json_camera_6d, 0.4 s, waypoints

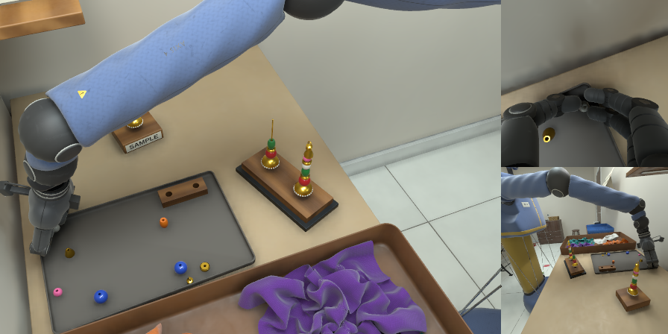R -401 119 964, -34 49 80, 8 -84 54, 6, tips 0 -16 159, 15 9 160, -15 15 160. Base. Camera 820, 1 -66 -75
{"arm": {"position": [-0.401, 0.119, 0.964], "rotation": [-0.937, -0.245, -0.249, 0.076, -0.838, 0.541], "gripper": 0.006, "thumb": [0.000, -0.016, 0.159], "index": [0.015, 0.009, 0.160], "middle": [-0.015, 0.015, 0.160]}, "base": [0.000, 0.000, 0.000]}

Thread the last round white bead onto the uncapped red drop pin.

{"arm": {"position": [-0.378, 0.082, 0.961], "rotation": [-0.937, -0.246, -0.249, 0.076, -0.838, 0.540], "gripper": 0.000, "thumb": [0.000, -0.013, 0.158], "index": [0.015, 0.008, 0.160], "middle": [-0.015, 0.012, 0.159]}, "base": [0.000, 0.000, -0.001]}
